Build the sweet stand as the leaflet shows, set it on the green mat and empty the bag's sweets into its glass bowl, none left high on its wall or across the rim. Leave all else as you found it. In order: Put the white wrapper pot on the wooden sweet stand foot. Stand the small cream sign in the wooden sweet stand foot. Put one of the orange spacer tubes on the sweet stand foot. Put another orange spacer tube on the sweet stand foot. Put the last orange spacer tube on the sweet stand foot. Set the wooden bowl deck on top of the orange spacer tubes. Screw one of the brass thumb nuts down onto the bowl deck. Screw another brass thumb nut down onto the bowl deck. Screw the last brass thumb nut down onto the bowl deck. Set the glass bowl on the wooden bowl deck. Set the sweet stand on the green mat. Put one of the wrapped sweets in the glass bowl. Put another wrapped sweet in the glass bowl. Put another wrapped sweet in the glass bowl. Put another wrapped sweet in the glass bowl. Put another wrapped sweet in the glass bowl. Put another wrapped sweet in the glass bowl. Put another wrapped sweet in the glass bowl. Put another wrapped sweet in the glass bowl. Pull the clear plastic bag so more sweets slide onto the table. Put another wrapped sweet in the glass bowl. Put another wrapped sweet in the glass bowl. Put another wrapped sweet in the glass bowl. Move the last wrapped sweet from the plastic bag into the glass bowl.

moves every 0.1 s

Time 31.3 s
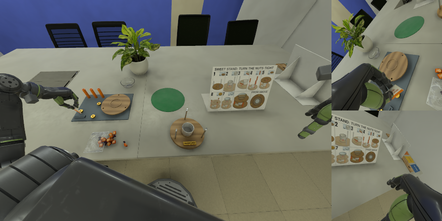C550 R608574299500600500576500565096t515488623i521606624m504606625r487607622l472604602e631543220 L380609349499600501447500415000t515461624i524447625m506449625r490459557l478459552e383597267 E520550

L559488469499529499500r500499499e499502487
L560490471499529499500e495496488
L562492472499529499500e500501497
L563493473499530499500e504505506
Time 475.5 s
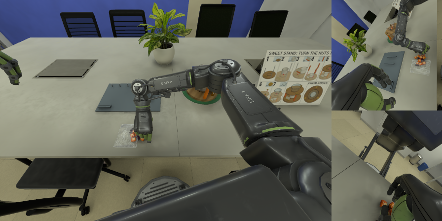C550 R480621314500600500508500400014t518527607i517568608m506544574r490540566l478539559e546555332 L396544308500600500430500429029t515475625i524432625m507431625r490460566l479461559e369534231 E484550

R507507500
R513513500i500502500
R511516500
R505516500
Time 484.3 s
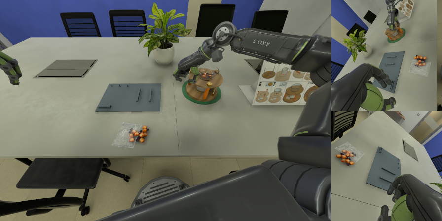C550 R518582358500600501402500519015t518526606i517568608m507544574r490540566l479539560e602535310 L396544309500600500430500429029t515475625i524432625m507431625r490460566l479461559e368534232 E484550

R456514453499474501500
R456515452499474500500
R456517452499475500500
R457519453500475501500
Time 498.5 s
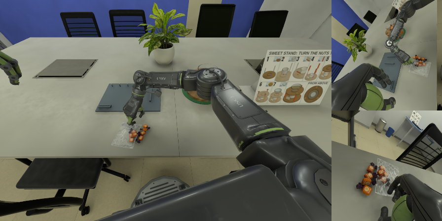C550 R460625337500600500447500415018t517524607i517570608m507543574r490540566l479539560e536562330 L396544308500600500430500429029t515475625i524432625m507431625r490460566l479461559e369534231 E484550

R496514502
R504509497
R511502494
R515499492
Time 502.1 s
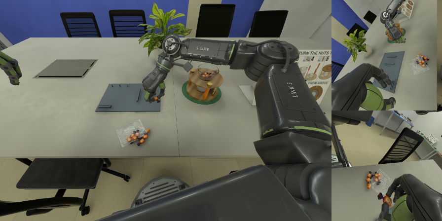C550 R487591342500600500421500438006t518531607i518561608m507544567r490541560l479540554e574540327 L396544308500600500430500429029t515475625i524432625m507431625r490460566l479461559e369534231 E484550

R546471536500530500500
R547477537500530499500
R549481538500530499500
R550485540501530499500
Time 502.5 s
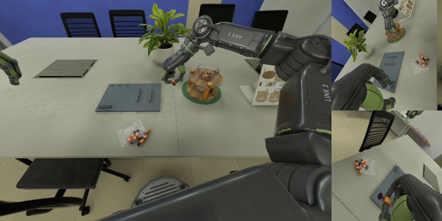C550 R506580358500600499402500479006t518531607i518561608m507544567r490541560l479540554e589537320 L396544308500600500430500429029t515475625i524432625m507431625r490460566l479461559e368534231 E484550

R550488540501530500500
R551491540500530500500
R551494540500530499500
R551498540501529499500e511497490
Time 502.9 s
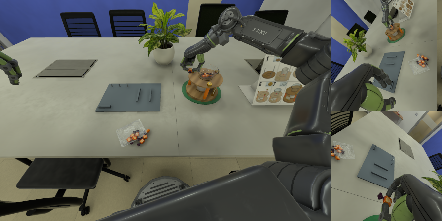C550 R531575378500600499404500529006t518531607i518561608m507544567r490541560l479540554e598537314 L396544308500600500430500429029t515475625i524432625m507431625r490460566l479461559e368534231 E484550

R550502539501528499500
R550507539501526499500
R548512538501525499500
R541518533501521499500
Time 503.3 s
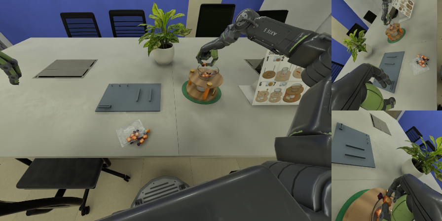C550 R552578395499600500423500564006t518531607i518561608m507544567r490541560l479540554e600537312 L396544308500600500430500429029t515475625i524432625m507431625r490460566l479461559e368534231 E484550

R533522526500517499500
R520523516501512500500
R510520507501508500500
R504512502501504499500
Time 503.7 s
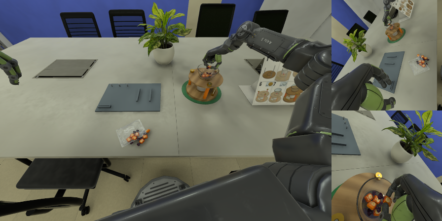C550 R562588403499600500437500578006t518531607i518561608m507544567r490541560l479540554e599541313 L396544308500600500430500429029t515475625i524432625m507431625r490460566l479461559e368534231 E484550

hold
hold
hold
hold
hold
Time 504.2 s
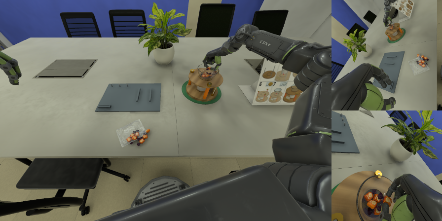C550 R562589403500600500438500579006t518531607i518561608m507544567r490541560l479540554e599541314 L396544308500600500430500429029t515475625i524432625m507431625r490460566l479461559e368534231 E484550

R499499498
hold
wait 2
Rt499501499i500498499
Rt499500500i500499500
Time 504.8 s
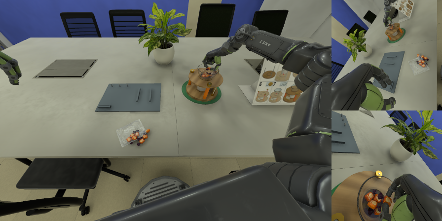C550 R562589403500600500438500579006t518531607i518561609m507544567r490541560l479540554e599541313 L396544308500600500430500429029t515475625i524432625m507431625r490460566l479461559e368534231 E484550

Rt500498500i500502500
Rt500495501i500504500
Rt500493501i499507499m500500502r500500502l500500501
Rt499496500m500500504r500499503l500500502
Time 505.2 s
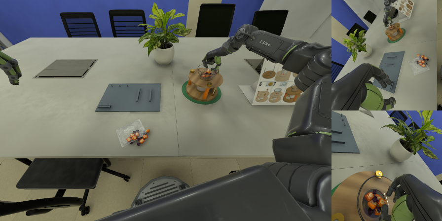C550 R562589403500600500438500579011t518528607i518564609m507544567r490541560l479540554e599541313 L396544308500600500430500429029t515475625i524432625m507431625r490460566l479461559e368534231 E484550

Rt499499499i499503499m500500505r500498503
Rt500501499m499500504r500499503l500500502
R500493499m499500503
R500483499r500500502l500500502
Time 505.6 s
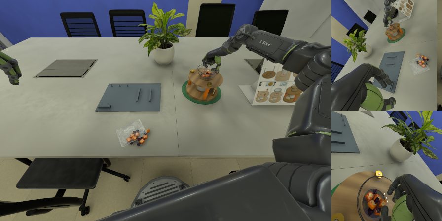C550 R562589403500600500438500579015t517526607i517568608m506543573r490540563l478540557e599541313 L396544308500600500430500429029t515475625i524432625m507431625r490460566l479461559e368534231 E484550

R496476496500497500500m500500501r500500502
R491478491500492500500
R481486482500483500500r500501501
R469497470500472500500l501499501
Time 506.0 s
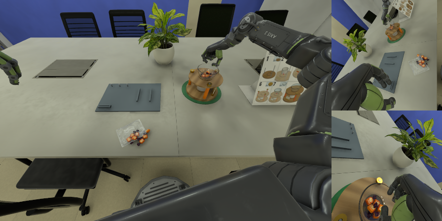C550 R559580401500600500432500573015t517526607i517568608m506543574r490540565l478540558e599538313 L396544308500600500430500429029t515475625i524432625m507431625r490460566l479461559e368534231 E484550

R463505463499464500500
R462508462499461501500e494505507
R462510464499460501500e489505510
R464511466500459501500e486505511
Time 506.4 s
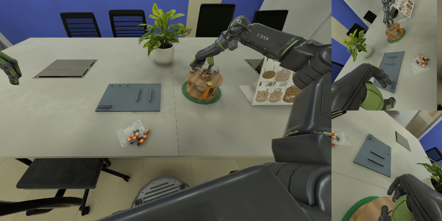C550 R542583384500600500402500522015t517526607i517568608m506543574r490540566l479539559e598540315 L396544308500600500430500429029t515475625i524432625m507431625r490460566l479461559e368534231 E484550

R465512466500459501500
R467512467499460500500
R468512468499459500500
R468512470499459500500
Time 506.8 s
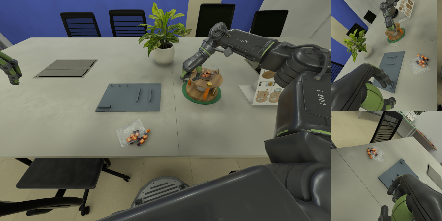C550 R527589370500600501408500461015t517526607i517568608m506543574r490540566l479539559e589543321 L396544308500600500430500429029t515475625i524432625m507431625r490460566l479461559e368534231 E484550

R469512470499460500500
R469512470499460501500
R469513470500460501500
R469514470500460500500
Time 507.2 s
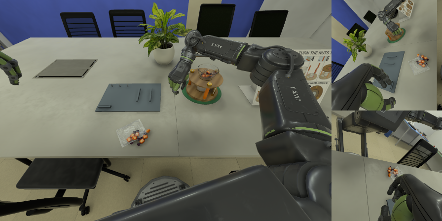C550 R514595357500600500446500416015t517526607i517568608m506543574r490540566l479539559e575546327 L396544308500600500430500429029t515475625i524432625m507431625r490460566l479461559e369534231 E484550

R470514470500460500500
R470514470499460500500
R469515469500460500500e456503507
R468516468500460500500e455503504
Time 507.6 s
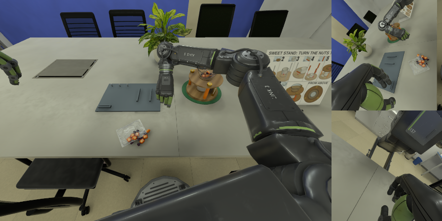C550 R500601345500600500503500400015t517526607i517568608m506543574r490540566l479539559e558548331 L396544308500600500430500429029t515475625i524432625m507431625r490460566l479461559e369534231 E484550

R468518468500460501500e452503502
R467520467500460501500e450499498
R467521467500461500500e450499494
R467523467500463500500
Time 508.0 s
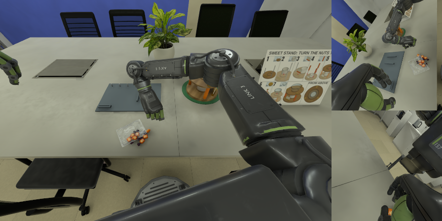C550 R488609333500600500553500415015t517526607i517568608m506543574r490540566l479539559e537548331 L396544308500600500430500429029t515475625i524432625m507431625r490460566l479461559e369534231 E484550

R473525472500468500500
R481523480500475501500
R490517489500485501500
R497507495500494500500
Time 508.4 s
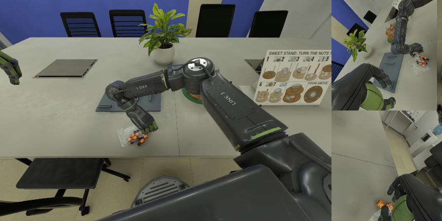C550 R477620322500600500585500447015t517526607i517568608m506543574r490540566l479539559e524553327 L396544309500600500430500429029t515475625i524432625m507431625r490460566l479461559e369534232 E484550

hold
R501499500
hold
R500504500500503501500t500499500i500501500
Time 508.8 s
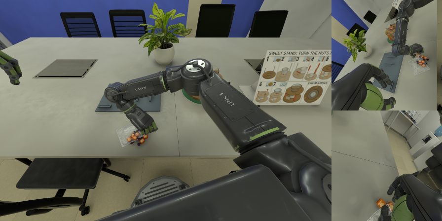C550 R477621322500600500585500448015t517526607i517568608m506543574r490540566l479539559e523553327 L396544309500600500430500429029t515475625i524432625m507431625r490460566l479461559e369534232 E484550

R499513501500507501500
R499519502500507500500
R500519501500504500500e498522499
R501514499e500519499
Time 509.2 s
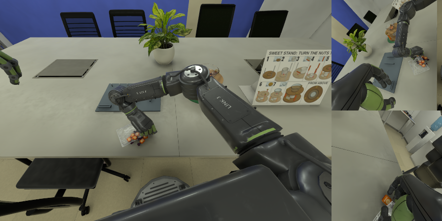C550 R476627323500600500581500441016t517525607i517569608m506543574r490540566l479539559e523559327 L396543309500600500430500429029t515475625i524432625m507431625r490460566l479461559e369534232 E484550

R501506499e500509499
R501500500
hold
Rm500500501
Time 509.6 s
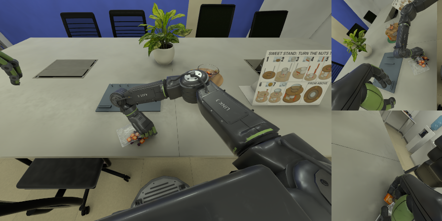C550 R476630323500600500581500441016t517525606i517569607m506543574r490540566l479539559e523562327 L396544309500600500430500429029t515475625i524432625m507431625r490460566l479461559e369534231 E484550

Rt500505500i500495500
hold
R501499499
Ri500495500
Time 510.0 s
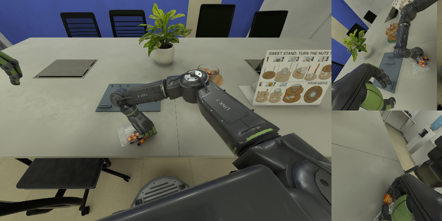C550 R476630323500600500581500441010t517529606i518565608m506543574r490540566l479539559e523561327 L396544309500600500430500429029t515475625i524432625m507431625r490460566l479461559e369534231 E484550

Rt500501500i501495500
Rt500501500i501495500
Rt500503500i501495500
Rt500500499i500499499
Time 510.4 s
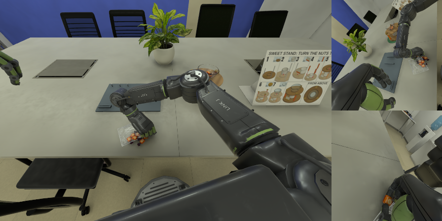C550 R476630323500600500581500441007t517530607i518560608m506543574r490540566l479539559e523561327 L396544309500600500430500429029t515475625i524432625m507431625r490460566l479461559e369534231 E484550

R501499500t500503498i500497498m500500497r500500498l500500498
Ri500496498r500500497
Rm500500497l500500497
Rm500500497r500500497
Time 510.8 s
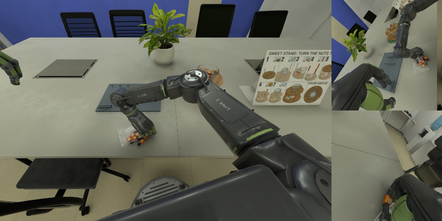C550 R476630323500600500581500441005t517532606i518560608m506543572r490540563l479539557e523561327 L396544309500600500430500429029t515475625i524432625m507431625r490460566l479461559e369534231 E484550

Rm500500497r500500497l500500498
Rm500500497l500501498
hold
Rt500502499m500501498r499501498l500501498
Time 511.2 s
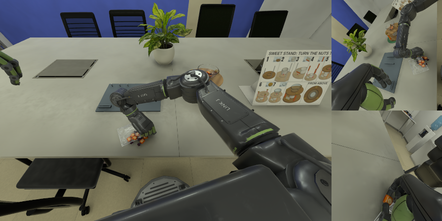C550 R476630323500600500581500441005t518532606i518560608m506543568r490540561l479540554e523561327 L396544308500600500430500429029t515475625i524432625m507431625r490460566l479461559e369534231 E484550

hold
hold
hold
R502499500
hold
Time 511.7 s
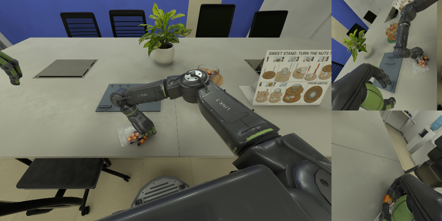C550 R476630323500600500581500441005t518532606i518560608m506544567r490541559l478541553e523561327 L396544308500600500430500429029t515475625i524432625m507431625r490460566l479461559e369534231 E484550

hold
hold
R501489499
R501478499500501500500
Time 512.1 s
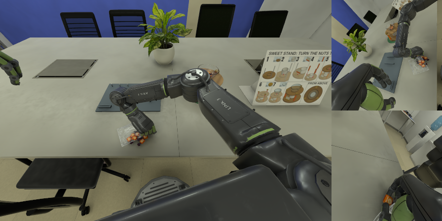C550 R476627323500600500581500441005t518532606i518560608m506544567r490541559l478541553e524561327 L396544308500600500430500429029t515475625i524432625m507431625r490460566l479461559e369534231 E484550

R502472500500505500500
R504468502500511500500e506475503 Le500501500
R507459506500520500500e516468504
R513450511500527500500l501500501e526472506
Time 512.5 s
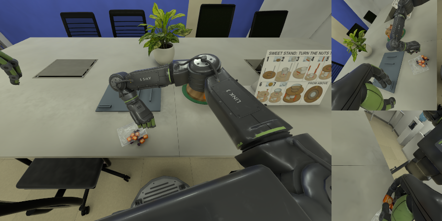C550 R477614324500600500570500429005t518532606i518560608m506544567r490541559l478541553e528550329 L396544308500600500430500429029t515475625i524432625m507431625r490460566l479461559e369534231 E484550

R519450517500532500500e535476506
R524455521500533500500
R528461524499534500500
R530466526499534500500
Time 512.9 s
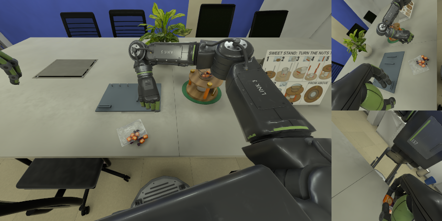C550 R488592334500600500522500402005t518532606i518560608m506544567r490541559l479541554e545541331 L396544308500600500430500429029t515475625i524432625m507431625r490460566l479461559e369534231 E484550

R531471528500534499500
R532476528500533499500
R533480529500533500500
R534482530500534500500
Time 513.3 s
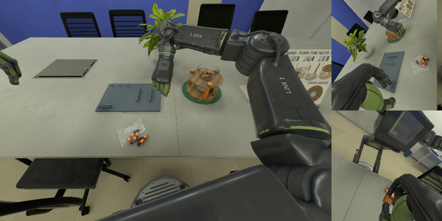C550 R501582347500600500472500404005t518532606i518560608m506544567r490541559l479541554e562537329 L396544308500600500430500429029t515475625i524432625m507431625r490460566l479461559e369534231 E484550

R534484530500534500500
R534486530501534500500
R534488530501534499500
R534491530500534499500
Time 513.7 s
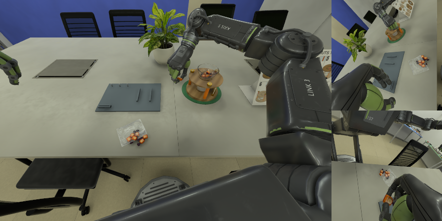C550 R516577360500600500428500430005t518532606i518560608m506544567r490541559l479541554e577536325 L396544308500600500430500429029t515475625i524432625m507431625r490460566l479461559e369534231 E484550

R535493530500533500500
R536494531501533500500
R536495531501534500500
R536497532501534500500
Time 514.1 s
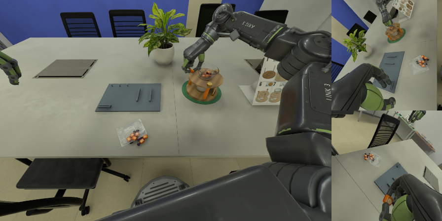C550 R530575374500600500403500474005t518532606i518560608m506544567r490541559l479541554e588536320 L396544308500600500430500429029t515475625i524432625m507431625r490460566l479461559e368534231 E484550

R537500533500533500500
R538503534500533499500
R539506535501534499500
R540510535501533499500
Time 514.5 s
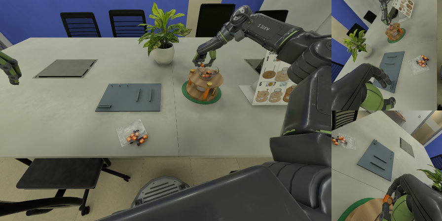C550 R545577387500600499402500518005t518532606i518560608m506544567r490541559l479541554e594537317 L396544308500600500430500429029t515475625i524432625m507431625r490460566l479461559e368534231 E484550

R538516533501531500500
R532522528501527499500
R521524518501520499500
R511521509501513500500
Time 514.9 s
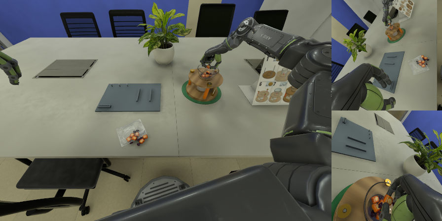C550 R559586400500600499418500557005t518532606i518560608m506544567r490541559l479541554e596540316 L396544308500600500430500429029t515475625i524432625m507431625r490460566l479461559e368534231 E484550

R504513503501507500500
hold
hold
hold
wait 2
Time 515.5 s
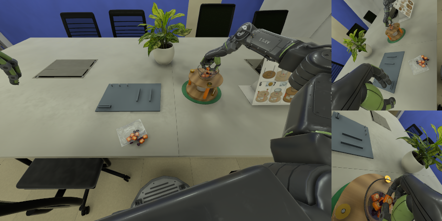C550 R559589400500600500420500560005t518532606i518560608m506544567r490541559l479541554e597541315 L396544308500600500430500429029t515475625i524432625m507431625r490460566l479461559e368534231 E484550

R499499499
hold
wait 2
Rt500501499i500498499
Rt500500499i500499500
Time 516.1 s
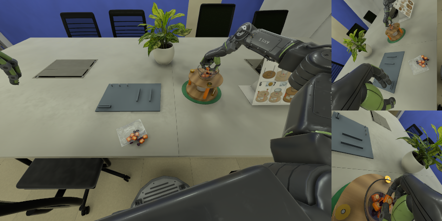C550 R559589400500600500420500560005t518532606i518561608m506544567r490541559l479541554e597541315 L396544308500600500430500429029t515475625i524432625m507431625r490460566l479461559e368534231 E484550

Rt500498500i500502500
Rt500495501i500504499
R500498499t499493501i499507499m500500502r500500502l500499501
Rm500499504l500498503
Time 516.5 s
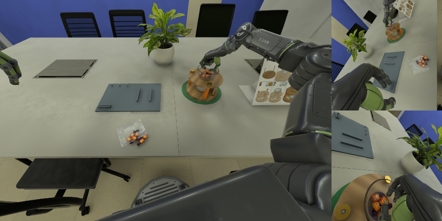C550 R559589400500600500420500560012t518528607i518565608m506544567r490541560l479541554e597541315 L396544308500600500430500429029t515475625i524432625m507431625r490460566l479461559e368534231 E484550

Rt500498500m500499505l500499504
Ri500501500m500500505r500500502l500499504
R500493499i500499500m500500503r500500502l501500502
R500484499t500501500i500499500m500500502r500500502l501500502
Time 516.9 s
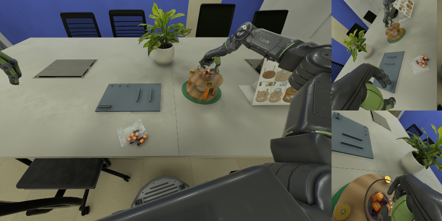C550 R559588400500600500420500560016t517525607i517568608m506544573r490541563l478539558e597541315 L396544308500600500430500429029t515475625i524432625m507431625r490460566l479461559e368534231 E484550

R497478496500498500500r500500502
R493478492500495500500r500500502l500500501
R483485483500489500500
R471495470500481500500e505495495
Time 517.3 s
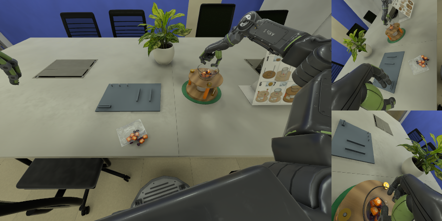C550 R555580397500600500415500553014t517526607i517568608m506543574r490541565l478539560e597538315 L396544308500600500430500429029t515475625i524432625m507431625r490460566l479461559e368534231 E484550

R461504460500473500500r500499501
R456509455500468500500
R455513453499465500500
R455515453499462501500
